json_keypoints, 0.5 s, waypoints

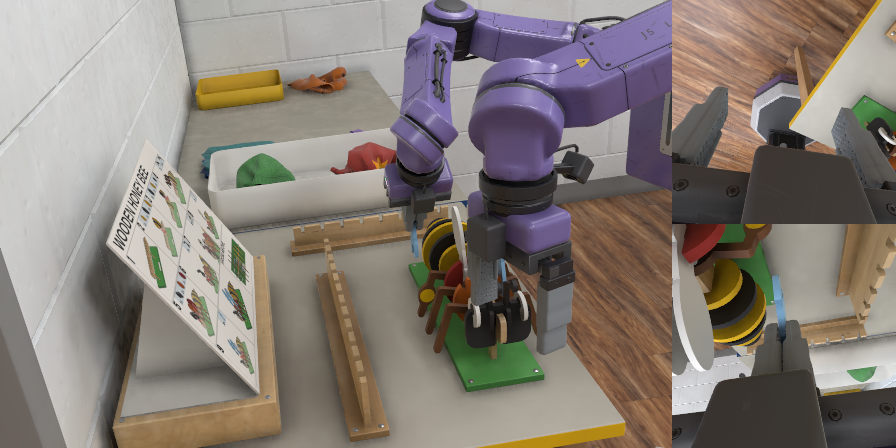R 458 -284 193, -15 -47 -87, 95 -31 0, 6. L 590 140 288, 0 0 -100, 0 -100 0, 94. Base. Camera 982 625 688, -36 -83 -42, -90 43 -10
{"right": {"points": [476.0, -227.2, 297.4, 445.5, -279.5, 193.0, 469.9, -287.5, 193.1]}, "left": {"points": [590.2, 140.0, 407.7, 590.3, 83.1, 287.7, 590.3, 197.1, 287.8]}, "base": [0.0, 0.0, 0.000]}

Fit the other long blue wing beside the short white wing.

{"right": {"points": [460.9, -123.9, 300.5, 432.2, -177.7, 196.7, 451.2, -184.0, 196.6]}, "left": {"points": [590.0, 139.9, 408.0, 590.1, 82.8, 288.0, 590.1, 196.8, 288.0]}}
